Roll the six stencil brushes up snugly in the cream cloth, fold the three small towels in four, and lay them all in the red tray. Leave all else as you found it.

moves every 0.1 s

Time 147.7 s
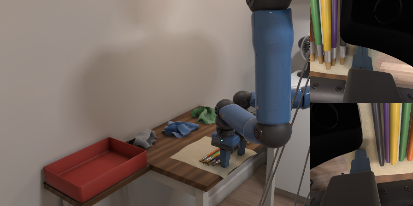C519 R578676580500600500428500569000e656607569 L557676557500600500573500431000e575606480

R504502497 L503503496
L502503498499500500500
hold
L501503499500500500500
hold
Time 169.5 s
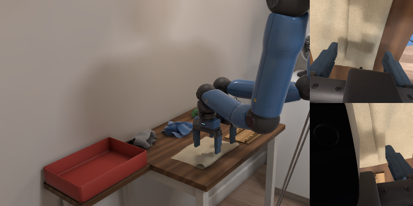C519 R561666596501600500427500569090e636604568 L542666575500600500572499431090e574605501

R503507497500499501494 L504507496501498500500
R503509497500498501500 L504509496501497500493
R503508497500498501496 L504509497
R502505498500499500500 L502505498500499500500
hold
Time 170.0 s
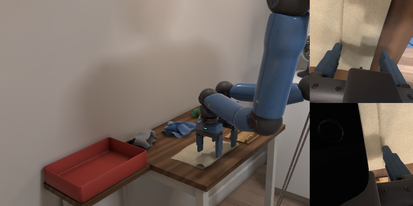C519 R563670594500600500426500567080e638604568 L544670573500600500574500433077e575605499

hold
hold
R500501500 L500501500
R500503500 L500503500
R500504500 L500505500
R500505499 L500506500
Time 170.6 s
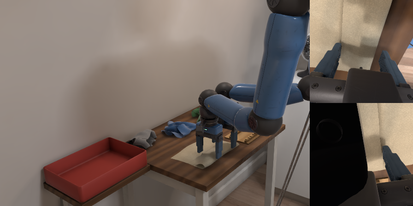C519 R562671594500600500426500567080e637604568 L544671573500600500574500433077e575605499

R500505499 L500505500
R500505500 L500505500
R500505500 L500505500499500501500
R500505500 L500505500
R500505500 L501505500500500500500
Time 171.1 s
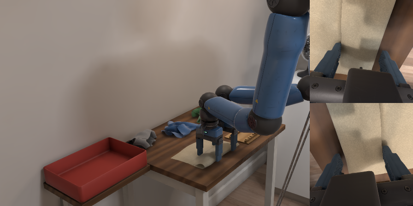C519 R562674594500600500426500567080e637604568 L544674573500600500575500433077e575605500

R500503500 L501504500
hold
hold
R500500500500500500497 L499500500500500500497
R499500501 L499500501
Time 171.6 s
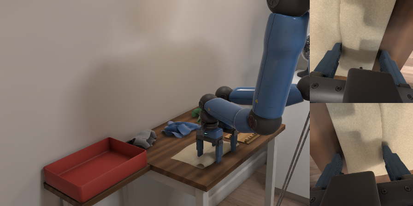C519 R562675594500600500426500567080e637604568 L544675573500600500575500433077e575605500

L499500501
R499501501500500500497 L499500501500501500497
R500501500 L499499500500501500497
R501500499500500500497 L500499499
L501500499500500500497
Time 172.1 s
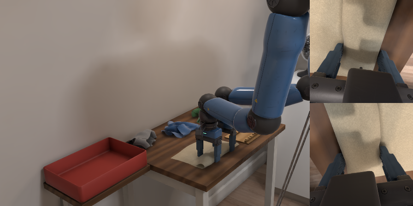C519 R562675595500600500426500567071e637604568 L543675573500600500574500433071e575605501

R501499499500500500497 L502500499
R501499498 L502500499500500500497
R502500498500500500497 L501500499
L501500499500500500497
R501500499500500500497 L501499499
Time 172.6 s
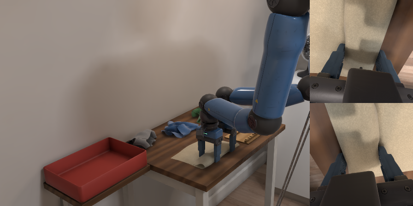C519 R563675594500600500426500567065e637604568 L544675573500600500574500433062e575605500

R501500499 L501499498500500500497
R502500498500500500497
L501500499500500500497
R502499499500500500497 L501500499
R502499499 L502500499500500500497
